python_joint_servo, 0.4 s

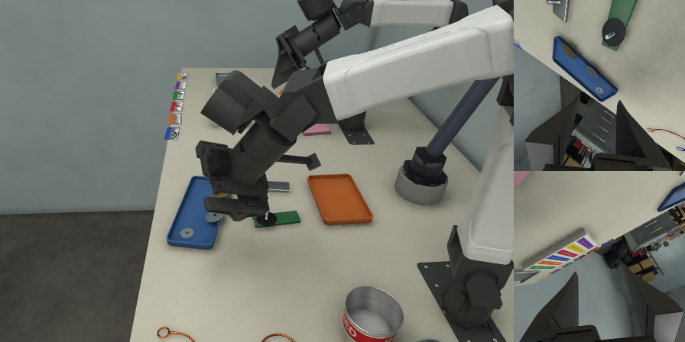R joints -7 -56 148 33 82 13, 284 -295 931, 82 3 -57, 15 95 26, 75. L joints 19 4 112 31 83 36, 407 127 893, 46 -30 -83, -14 90 -41, 62. Camera 434 634 1309, -10 -81 -57, -100 9 4
right.servo_j([-0.126, -0.969, 2.575, 0.581, 1.438, 0.234])
right.gripper.move(0.075)
left.servo_j([0.338, 0.070, 1.958, 0.542, 1.440, 0.625])
left.gripper.move(0.062)

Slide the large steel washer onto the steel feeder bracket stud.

left.servo_j([0.501, 0.480, 1.410, 0.889, 1.591, 0.387])
